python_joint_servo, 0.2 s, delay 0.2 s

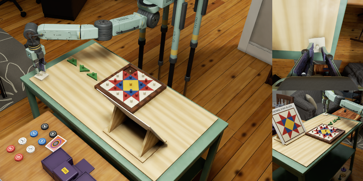R joints -5 101 96 47 77 93 46, 874 -213 888, 0 0 -100, 100 5 0, 24. Torso joints 621. Base. Camera 1529 1081 2038, -54 -48 -69, -68 73 3
arm.servo_j([-0.092, 1.769, 1.680, 0.813, 1.348, 1.627, 0.799])
arm.gripper.move(0.024)
torso.move(0.621)
base.move(0.000, 0.000, 0.000)

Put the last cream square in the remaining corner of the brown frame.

arm.servo_j([-0.108, 1.738, 1.691, 0.847, 1.362, 1.590, 0.784])
